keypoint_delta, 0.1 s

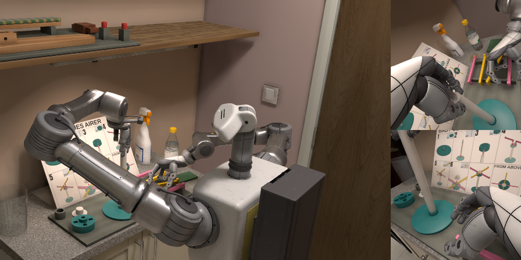R -78 827 1525, -30 76 -57, -88 0 47, 44, tips 14 21 134, 26 81 135, 6 81 135, -11 43 71. L -209 662 1465, 0 100 0, -1 0 -100, 15, tips 16 -35 134, 25 -67 135, 6 -66 135, -11 -47 60. Base. Camera 922, 3 36 93, 100 -8 0

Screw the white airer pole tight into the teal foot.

R500500500504500498496500502t500500500i500500500m500501500r500500500 L500500501501500514499500486t500499500i501501499m500501499r500500500 B500500500
